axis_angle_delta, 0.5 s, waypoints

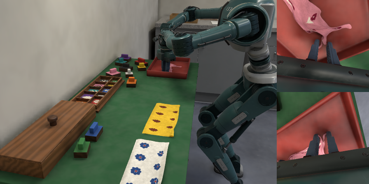R 449 -77 18, 0 0 -100, -28 -96 0, 21. L 418 103 18, 0 0 -100, -74 68 0, 21. Base. Camera 217 1477 490, 23 -89 -40, -97 -25 0

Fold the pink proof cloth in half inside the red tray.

right position: 0.0 0.0 -0.4; rotation: 0.98 -0.08 -0.20 0.1; gripper: 1.0
left position: -0.2 0.1 -0.5; rotation: -0.50 0.86 -0.11 0.5; gripper: 1.0
base: 0.0 0.0 0.0
